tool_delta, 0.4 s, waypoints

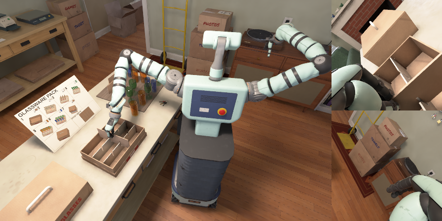R 658 614 1137, 0 100 0, 15 0 99, 81, tips 13 -10 103, 18 89 104, 3 90 105. L -321 863 658, 0 100 -4, 40 3 92, 0, tips 13 -32 105, 18 -42 105, 4 -44 104. Base. Camera 1768, -1 71 70, 100 1 0

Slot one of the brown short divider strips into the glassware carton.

R500499500 L498500508495505504500t502488496i499505498m500504498 B500500500
